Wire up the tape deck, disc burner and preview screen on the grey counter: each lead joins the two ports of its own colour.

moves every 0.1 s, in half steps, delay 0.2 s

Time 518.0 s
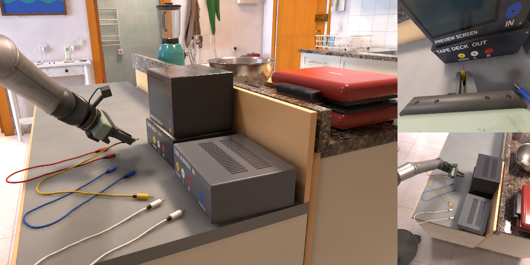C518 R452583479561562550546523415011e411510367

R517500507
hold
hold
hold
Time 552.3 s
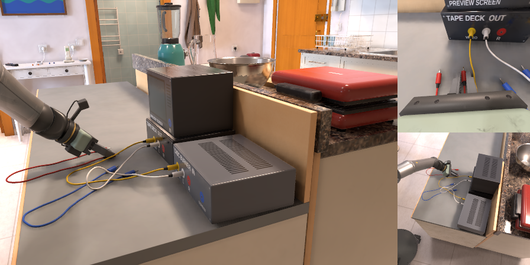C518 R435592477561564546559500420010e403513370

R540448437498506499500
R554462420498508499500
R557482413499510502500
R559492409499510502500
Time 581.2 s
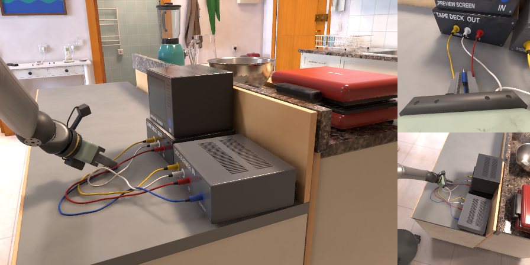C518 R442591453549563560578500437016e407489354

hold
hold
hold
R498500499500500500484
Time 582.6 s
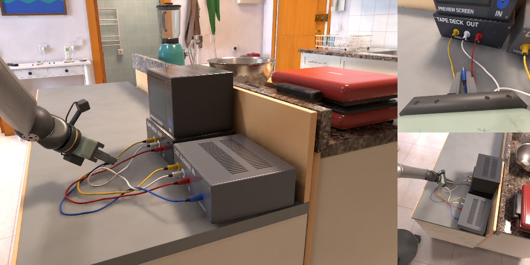C518 R442586453551563559576500435011e406488353

R560428502500528500500
R577450504500528500500
R588466505500530500500
R592480515500528500500
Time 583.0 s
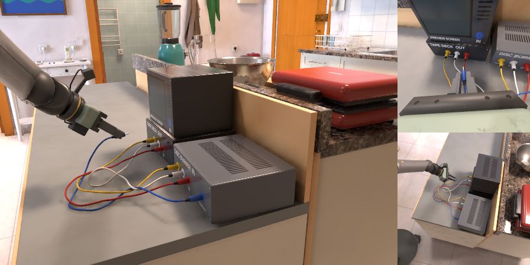C518 R452568454561563548562500421011e407484349

R584488521500524500500
R560496518501518498500
R534500513501512498500
R514500507
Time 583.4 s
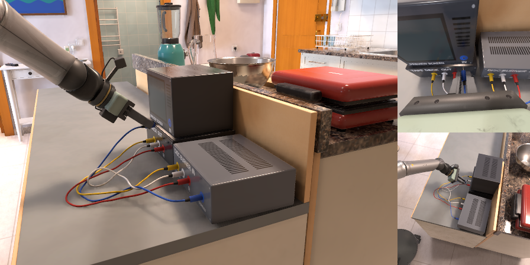C518 R471564457569564534545499411011e414491354

hold
hold
hold
hold
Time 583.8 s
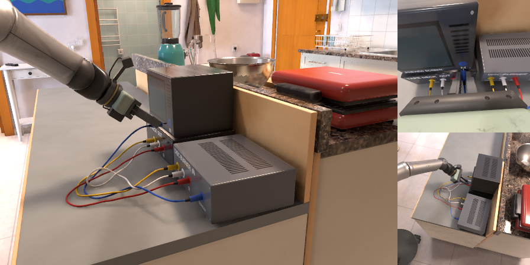C518 R473564458571563532541499409011e415495357

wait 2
R504500502
R509500505
R513502505
R513500505
R512500507
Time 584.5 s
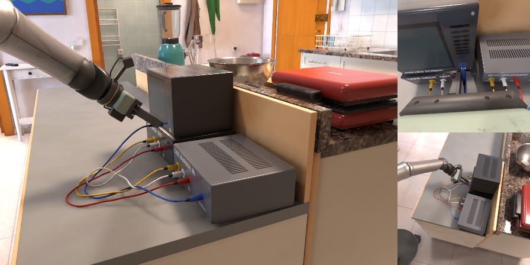C518 R474564458571563532541499409011e415495357

R514500507
R515500506
R517500507
R519502508
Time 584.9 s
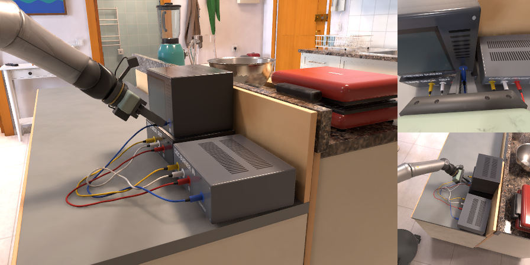C518 R477564460571563532541499409011e417497358

R522502509
hold
hold
R505500503
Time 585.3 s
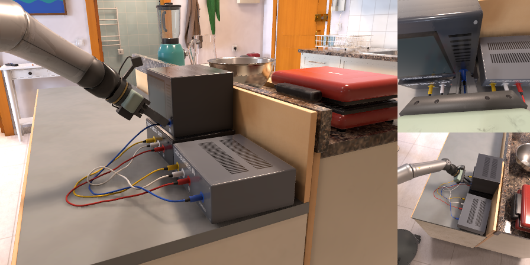C518 R479564460570564531541499409011e418499358

R498500499
hold
R499500497
hold
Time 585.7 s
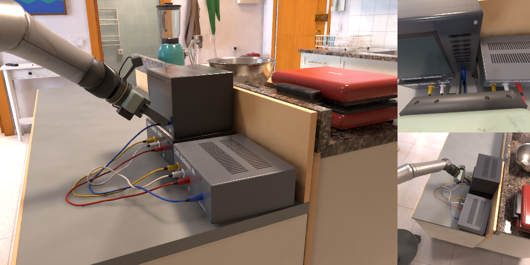C518 R479564460570563532542499409011e418498358

hold
R498500499500500500512
hold
R498500499
hold
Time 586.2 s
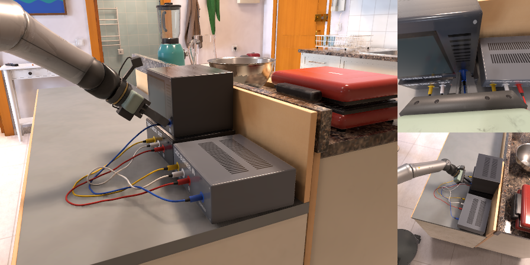C518 R479564460570563532542500409021e418498358

R491490495
R479474489
R458462476e484460474
R438462463e475446462
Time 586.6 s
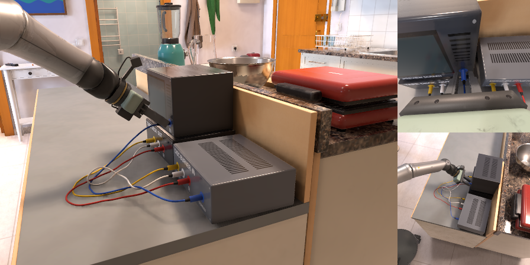C518 R478564460570563532542500409023e417497358

R426466452500500500511
R419472448
R419474448500502500518
R421474449
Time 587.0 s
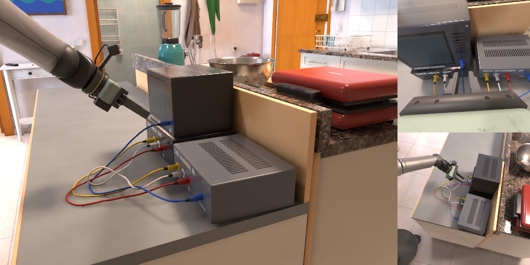C518 R465556452570563533542500409033e411486350

R437480457499500502515
R460488472
R480496487
R491498495
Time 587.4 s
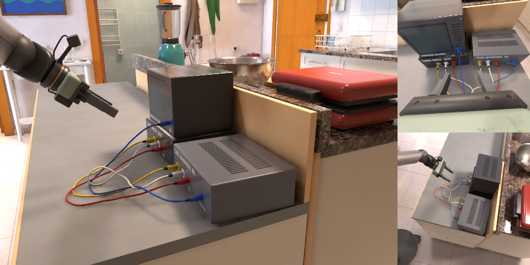C518 R448550442570563533542500409066e403476340

hold
hold
hold
hold
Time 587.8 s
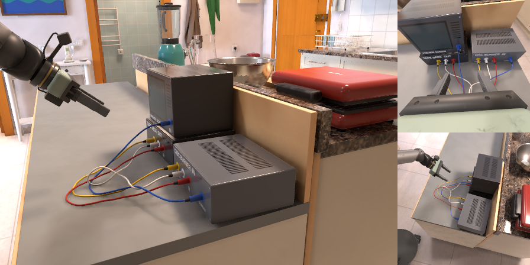C518 R445549440570563533542500409066e402474338

hold
hold
hold
hold
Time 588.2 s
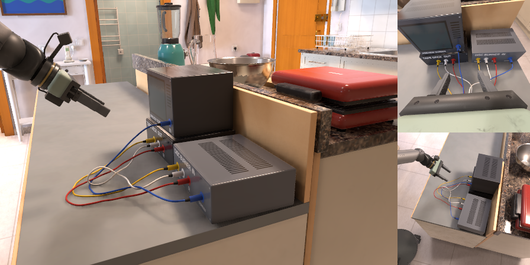C518 R445549440570563532542500409066e402474339

hold
hold
